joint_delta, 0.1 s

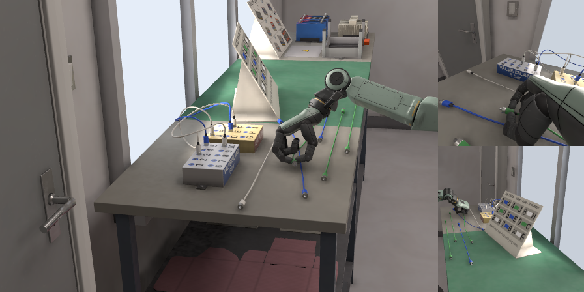R joints 19 -11 115 39 -79 -15, 470 46 15, -6 48 -88, 99 12 1, 0, tips 22 42 128, 26 67 131, 8 53 80, -13 49 72. Torso joints 733. Base. Camera 274 1637 673, 23 -91 -35, -97 -23 -4

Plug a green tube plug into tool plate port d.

R500502511499489508500t503516492i502483489m500500497r500501498 B500500500
